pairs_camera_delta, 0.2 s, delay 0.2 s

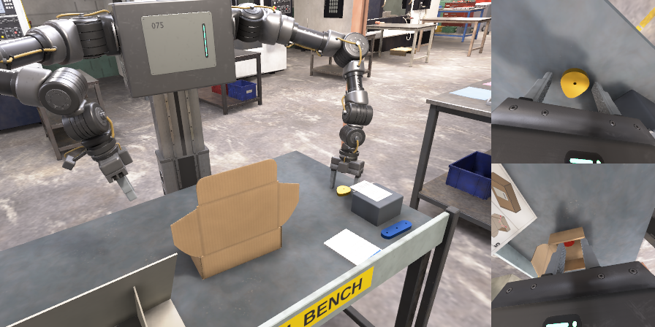R -296 73 839, 28 80 53, -45 -38 81, 30. L 369 96 1242, -6 94 33, 77 25 -58, 76. Base. Camera 680, -5 -89 -45

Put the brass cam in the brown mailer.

R: position x=+0 y=+0 z=+0 | L: position x=+0 y=+0 z=+0 rotation rx=-0.3 ry=+0.1 rz=+0.0 grip=-37 | base forward=+0 left=+0 turn_left=+0.0
